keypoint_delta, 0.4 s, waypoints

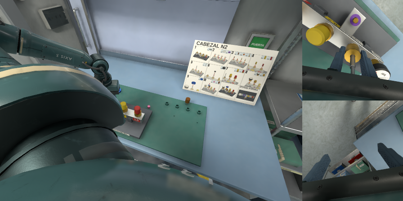R 386 228 -14, 0 100 0, -68 0 73, 110. L -196 453 426, -1 100 1, -100 -1 -7, 33. Base. Head 47 46. Camera 559, 0 72 70, 100 0 0

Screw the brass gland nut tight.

R500500500 L500500501486500497516500498 B500500500
